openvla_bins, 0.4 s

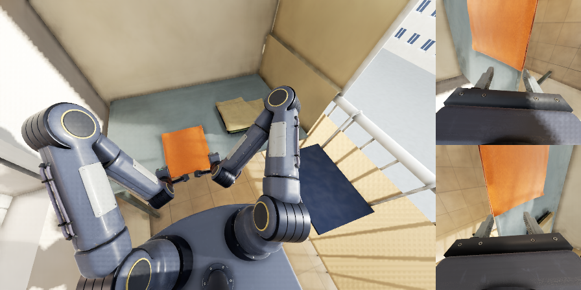R -27 80 784, -21 -14 97, -22 -96 -19, 66. L -238 138 745, -21 -14 97, 22 96 18, 64. Base. Camera 1542, 0 -56 -83

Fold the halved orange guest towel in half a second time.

128 152 160 128 128 128 153 129 152 160 129 127 127 149 128 128 128
